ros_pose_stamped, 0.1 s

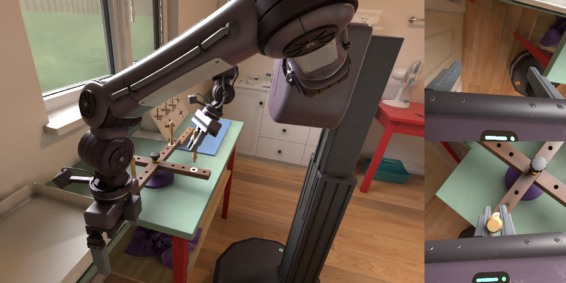R 372 60 170, 40 30 -87, 59 -80 0, 13. L 424 464 155, 0 0 -100, 0 -100 0, 110. Base. Camera 212 782 568, 11 -89 -45, -98 -16 7
right_pose: {position: {x: 0.3722, y: 0.0600, z: 0.1696}, orientation: {x: -0.917, y: -0.303, z: -0.245, w: 0.080}}
right_gripper: {position: 0.0130}
left_pose: {position: {x: 0.4235, y: 0.4635, z: 0.1553}, orientation: {x: 1.000, y: 0.000, z: -0.001, w: 0.001}}
left_gripper: {position: 0.1100}
base: {forward: 0.0000, left: 0.0000, turn_left: 0.000}

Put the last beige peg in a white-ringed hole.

right_pose: {position: {x: 0.3729, y: 0.0600, z: 0.1619}, orientation: {x: -0.917, y: -0.303, z: -0.245, w: 0.080}}
right_gripper: {position: 0.0000}
left_pose: {position: {x: 0.4236, y: 0.4635, z: 0.1553}, orientation: {x: 1.000, y: 0.000, z: -0.002, w: 0.001}}
